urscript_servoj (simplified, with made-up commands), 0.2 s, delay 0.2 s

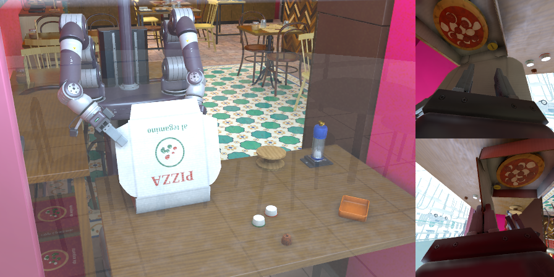R joints 12 36 4 96 -118 -51 36, 557 -135 1047, 31 64 -71, -95 13 -29, 7. L joints -2 -8 62 88 -115 -18 88, 490 113 997, 48 -29 -83, 56 83 3, 46. Torso joints 727. Base. Camera 1843 -315 1610, -86 32 -40, 34 94 1
right: servoj([0.2038, 0.6355, 0.0681, 1.6670, -2.0662, -0.8927, 0.6266])
right: rq_move(236)
left: servoj([-0.0325, -0.1388, 1.0758, 1.5346, -2.0073, -0.3089, 1.5337])
left: rq_move(130)
set_torso([0.727])
set_base([0.000, 0.000, 0.0000])

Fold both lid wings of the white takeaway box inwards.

right: servoj([0.2053, 0.6346, 0.0843, 1.6521, -2.0643, -0.9018, 0.6323])
left: servoj([0.3719, 0.0248, 0.9479, 1.3515, -2.1455, -0.8375, 0.9309])
set_torso([0.725])
set_base([0.000, 0.000, 0.0001])
